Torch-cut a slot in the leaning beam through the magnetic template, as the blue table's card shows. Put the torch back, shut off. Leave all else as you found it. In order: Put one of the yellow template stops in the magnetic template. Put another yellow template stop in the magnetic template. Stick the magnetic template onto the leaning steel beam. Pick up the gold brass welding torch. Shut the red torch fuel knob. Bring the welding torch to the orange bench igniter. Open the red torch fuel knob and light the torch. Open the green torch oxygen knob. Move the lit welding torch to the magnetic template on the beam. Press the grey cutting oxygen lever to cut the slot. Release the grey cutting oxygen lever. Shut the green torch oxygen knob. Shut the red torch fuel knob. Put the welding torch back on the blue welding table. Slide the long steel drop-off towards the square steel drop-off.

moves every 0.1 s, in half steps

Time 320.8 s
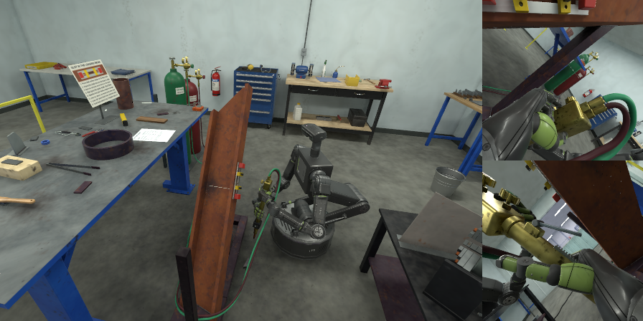C530 R554816599565485426425469441058t615506568i524580628m503578625r485577621l463580611e600806682 L553765606534500594594499466022t503476622i517423626m506455563r490457556l478458551e627787525

Ri500485499m501486497r502486497l499486501
Ri499485498m501487496r502487496l501487500
Ri499486497m500487495r502487496l503487499
Ri498486496m500487494r501487495l504488499
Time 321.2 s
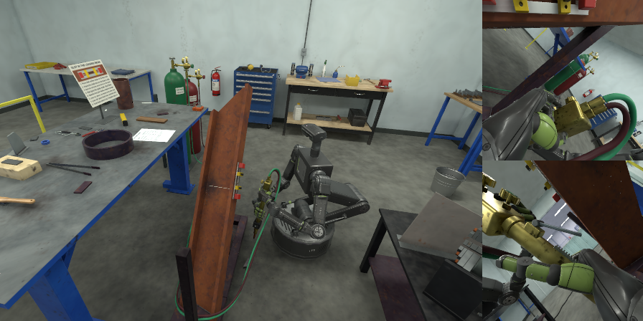C530 R554816599565485426425470441040t614506568i523561625m504562619r487560617l464563611e600806682 L553765606534500594594499466022t503476622i517423626m506455563r490457556l478458551e627787525

Ri498486495m500488493r501488494l504488498
Ri498487494m501489493r501488494l504488497
Ri498487494m501489492r502489493l504489496
Ri498488493m500490492r502490492l504489496
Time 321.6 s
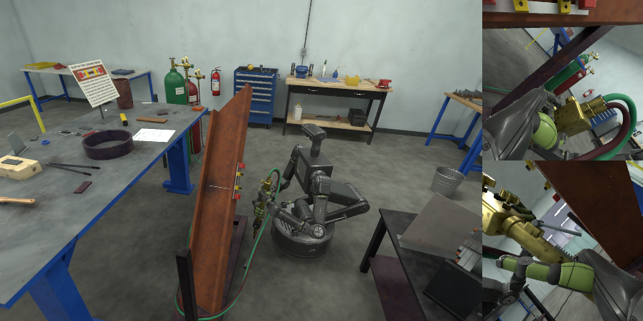C530 R554816599565485426425470441025t614506568i520545618m506547610r489545609l469549607e600806682 L553765606534500594594499466022t503476622i517423626m506455563r490457556l478458551e627787525

Ri499489493m500491492r502490492l504489495
Ri499493494m498491491r501491491l504490494
Ri499493494m500492491r501492491l504490494
Ri500496495m500493490r501492490l504491493
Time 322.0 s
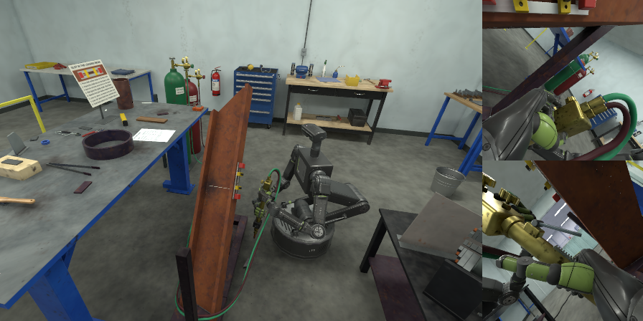C530 R554816599565485426425470441014t614506568i519534610m504536599r490534598l474536600e600806682 L553765606534500594594499466022t503476622i517423626m506455563r490457556l478458551e627787525

Rm501493490r501493490l503492493
Ri500500497m501494490r501494490
Ri500499497m501495490r501494490l501497496
Ri499499497m500496491r501495490l501498496
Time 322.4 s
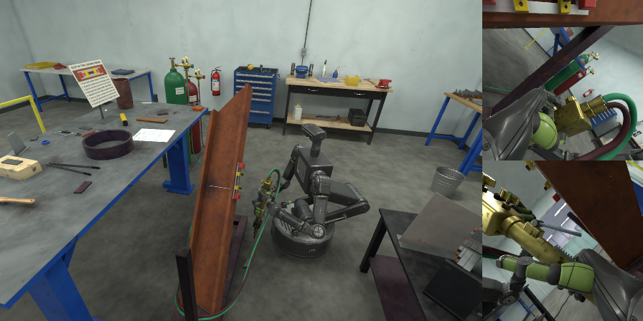C530 R554816599565485426425470441010t615506568i519532605m506529586r492526585l476529593e600806682 L553765606534500594594499466022t503476622i517423626m506455563r490457556l478458551e627787525

Ri500498496m500498493r500497491l501498496
Ri500499496m500500494r500499493l499498496
Ri500499496m500500494r500500495l498498496
Ri500499496m500500494r500500494l498498496
Ri500499496m500500493r500500494l498499496
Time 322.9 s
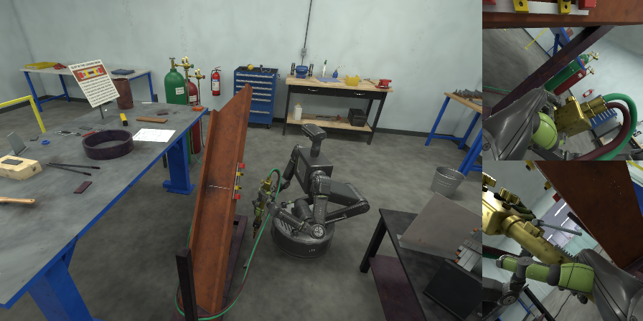C530 R555816598565485425425469441008t615506568i519530599m505528581r492525577l477526586e600806682 L553765606534500594594499466022t503476622i517423626m506455563r490457556l478458551e627787525

Ri500499496r500500494l498499496
Ri499499496m500500493r500500494l499500496
Ri499499495r500500494l499500496
Ri499499495l499500496
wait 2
Ri501502498l503504500
Ri501500496l503501496
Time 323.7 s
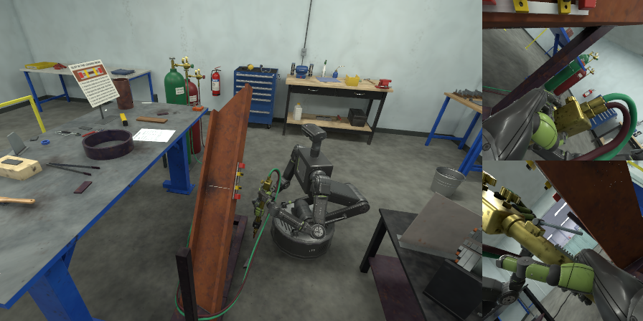C530 R555816598565485425425469441008t615506568i518529591m505528580r492525576l476525578e600806682 L553765606534500594594499466022t503476622i517423626m506455563r490457556l478458551e627787525

hold
Rl503499494
Ri500500499l504499493
Ri500501499l504498492
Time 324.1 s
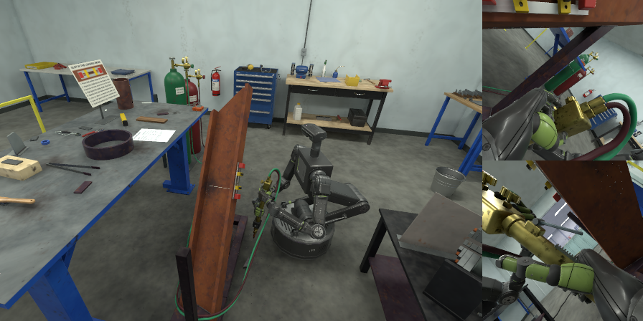C530 R555816598565486425425469441008t615506568i519529588m505528579r492525575l479526575e600806682 L553765606534500594594499466022t503476622i517423626m506455563r490457556l478458551e627787525

Ri500501498l506499491
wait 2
Ri500500495l502499494
hold
Ri499499494
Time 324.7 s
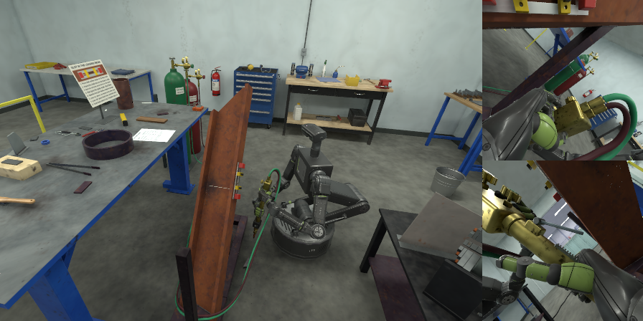C530 R555816598565486425425469441008t614506568i519530582m505528579r492525575l481526575e600806682 L553765606534500594594499466022t503476622i517423626m506455563r490457556l478458551e627787525

Ri499500494
Ri499500494
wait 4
Rt490508515
Rt489515518
Rt489516516
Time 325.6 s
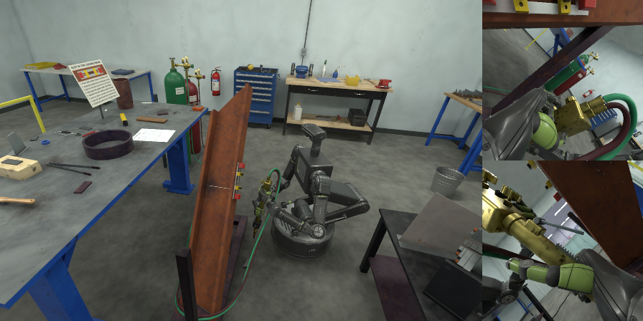C530 R555816598565486425425469441002t608513579i518531580m505528578r492525575l481526574e600806682 L553765606534500594594499466022t503476622i517423626m506455563r490457556l478458551e627787525

Rt490515511
Rt490510509
Rt488504510
Rt488499511
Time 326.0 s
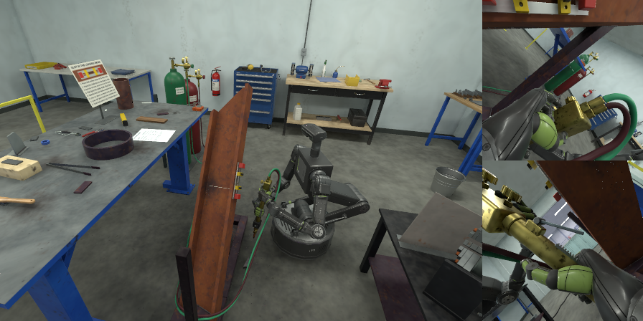C530 R555816598565486425425469441000t595527593i518531580m505528578r492525575l480525574e600806682 L553765606534500594594499466022t503476622i517423626m506455563r490457556l478458551e627787525

Rt488497510
hold
hold
Rt496495504
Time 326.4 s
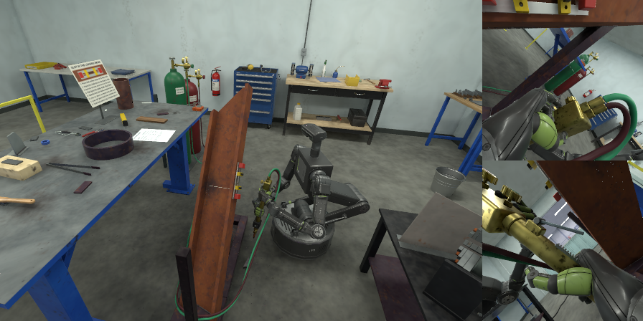C530 R555816598565486425425469441000t583524603i518531580m505528578r492525575l480525574e600806682 L553765606534500594594499466022t503476622i517423626m506455563r490457556l478458551e627787525

Rt491513504
Rt487526503
Rt490527501
Rt489527497
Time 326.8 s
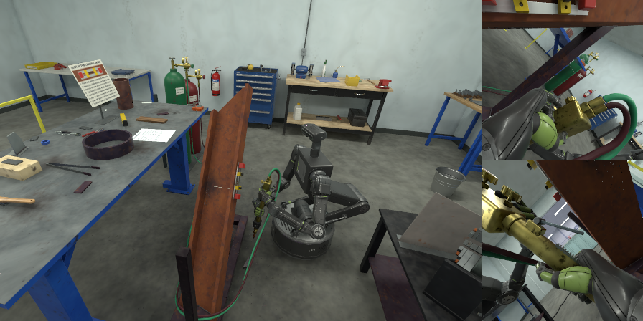C530 R555816598565486425425469441000t571546607i518531580m505528578r492525575l480525574e600806682 L553765606534500594594499466022t503476622i517423626m506455563r490457556l478458551e627787525

Rt488526493
Rt487524494
Rt486523493
Rt486523492
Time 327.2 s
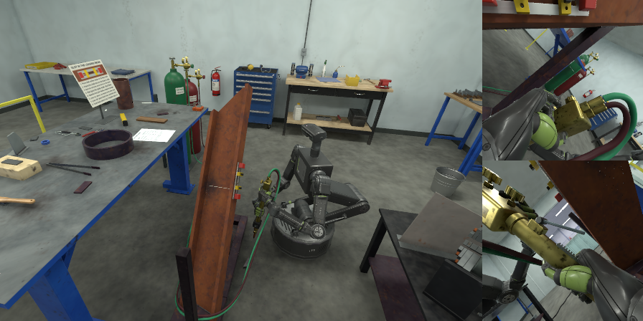C530 R555816599565487425426467442000t567556605i518532580m505529578r492525575l480526574e600806682 L553765606534500594594499466022t503475622i517422626m506455563r490457556l478458551e627787525

Rt486523492i500499497m500500495l504499494
hold
hold
B501503502
B505510509
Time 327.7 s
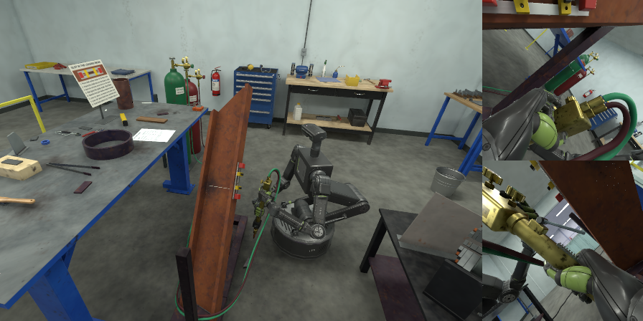C530 R555816598565486425426466442000t563558607i519533581m505529578r492525574l480526574e600806681 L553765605534500594594499466022t503475622i517422626m506455563r490457556l478458551e627787525

B510521519
B515532529
B518542536
B522550543
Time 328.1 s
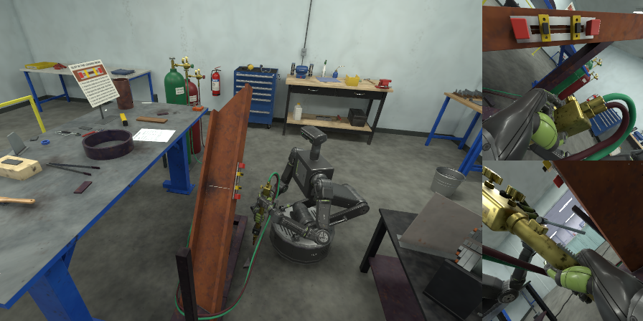C530 R554816582570487430430466437000t562558607i519533581m505529578r492525574l480526574e592806665 L552765589528500596596499472022t503475622i517422626m506455563r490457556l478458551e632787511

B524556548
B525559552
B525560553
B525559551
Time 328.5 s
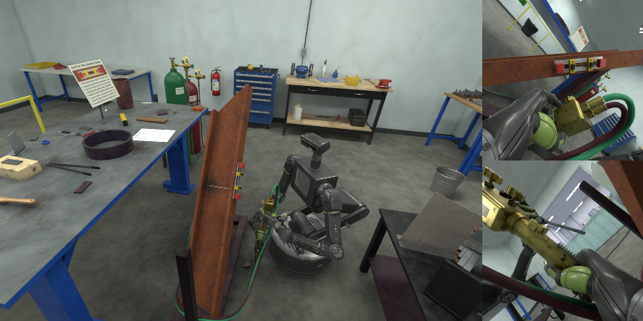C530 R557816539581487442442467426000t562558607i519533581m505529577r492525574l480526574e582806630 L553765545511500599599499489022t503475622i517422626m506455563r490457556l478458551e644787484

B523555547
B521549542
B518541536
B514531528
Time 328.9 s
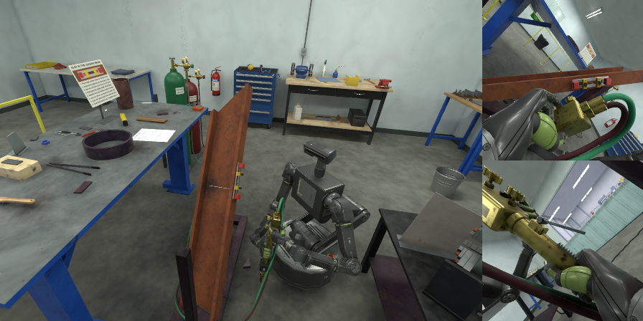C530 R564816509587487452451467420000t562558607i519533581m505529577r492525574l480526574e577806600 L559765515499500600600499501022t503475622i517422626m506455563r490457556l478458551e658787463

B509520519
B504509508
hold
hold
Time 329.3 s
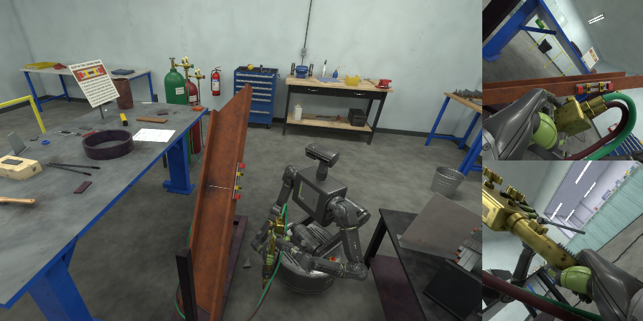C530 R567816498589487457455466417000t562558607i519533581m505529577r492525574l480526574e576806592 L563765504495500600600499505022t503475622i517422626m506455563r490457556l478458551e662787458

hold
hold
hold
hold
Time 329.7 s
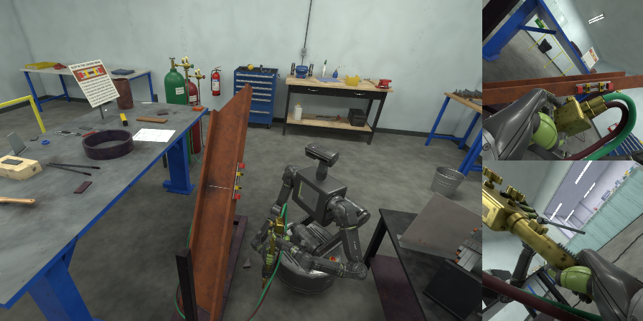C530 R567816498589487456454466418000t562558607i519533581m505529577r492525574l480526574e576806592 L562765504495500600600499505022t503475622i517422626m506455563r490457556l478458551e662787458

R501498502500500500500 L501492502501500502500
R501496502 L501490502
R500490500e500492500 L501484502e499490498
R500480500t498520486m500500495e499482498 L501474502e499480498
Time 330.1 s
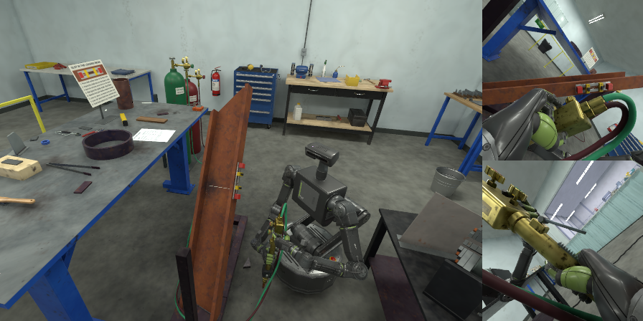C530 R567815498589488456455465418000t562560606i519533581m505529577r492525574l480525574e576805592 L562764504495500600600499505022t503476622i518423626m506455563r490457556l478458551e662786458

R500470500e499472498 L501466504e500472500
R498462501e500464500 L503458503e500466500
R498454501t494520488i500498498m500500495e499460503 L503450503e500460500
R498446501t495518490e499458504 L503442503e497456497
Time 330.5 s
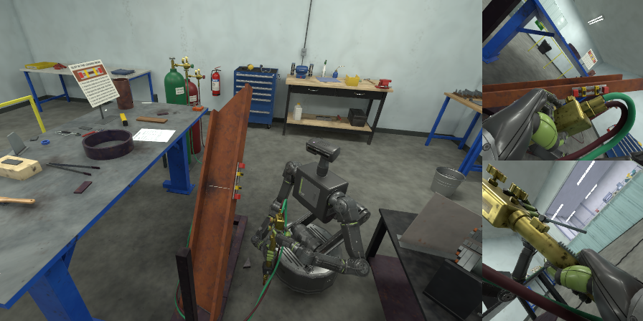C530 R567808498589488456455465418000t565561604i519533581m506529577r492525574l481525574e577798592 L562757504494500600600499506022t504476622i518423626m506455563r490457556l478458551e662779458

R499448503t496518489m500500494e501458502 L503444503e497456497
R499450503e500458500 L504446505e497456499
R498452501e497456499 L504450505e498458501
R496454501e496456499 L503452503e498458501
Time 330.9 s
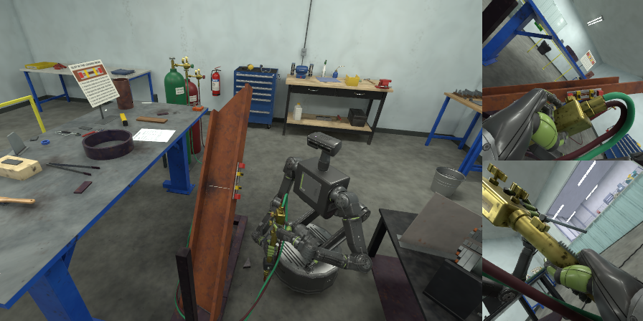C530 R567797498589488456455464418000t566561604i520533582m506529576r492525573l481525574e577789593 L562745504494500600600499506022t504476623i518423626m506455563r490457556l478458551e662769457

R496454501e496456499 L503450503e498458501
R499452503e497458499 L504450505e497458499
R499454503e497456499 L504452505e498458501
R499456503e497456497 L504452505e498458501
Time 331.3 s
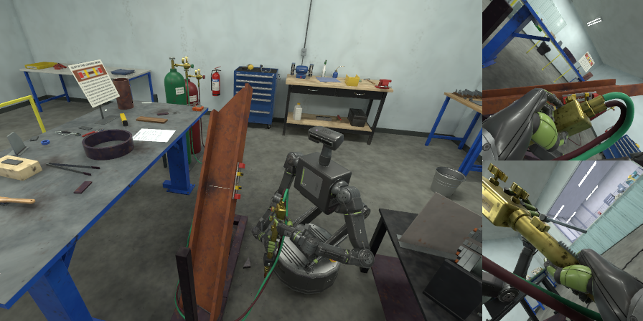C530 R567787498589489456455464418000t566561604i520533582m506529576r492525573l482525574e577780593 L562736504494500600600499506022t504476623i518423626m506455563r490457556l478458551e662760457

R496452501e497456497 L503450503e497458499
R496454501e497456497 L503450503e497458499
R498454501e496456499 L504452505e498458501
R499454503e497458499 L504452505e498458501
